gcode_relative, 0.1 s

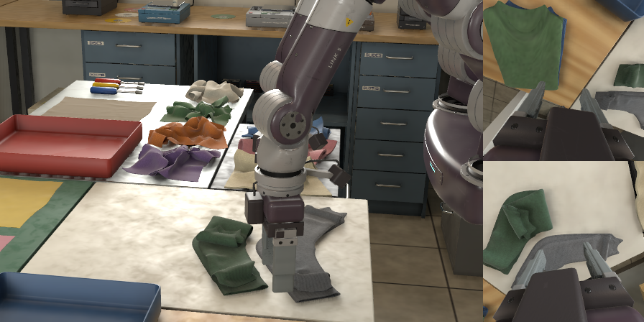R 427 -44 894, 3 -8 -100, -36 -93 6, 75. L 393 359 942, 0 0 -100, 26 -96 0, 70. Base. Camera 336 1318 1456, 11 -93 -34, -99 -12 2

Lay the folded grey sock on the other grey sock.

T1 G91 G1 X-10.0 Y-10.0 Z-1.4 A0.6 B0.1 C-0.8 S75.2
